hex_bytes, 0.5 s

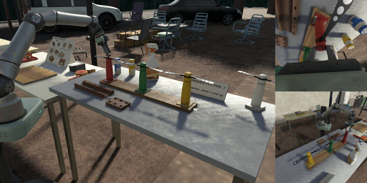R -198 348 1409, 41 91 -5, 13 -1 99, 35. Base. Camera 566, 0 41 91, 100 0 0

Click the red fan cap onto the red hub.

82C80485C800800800C3D800800800
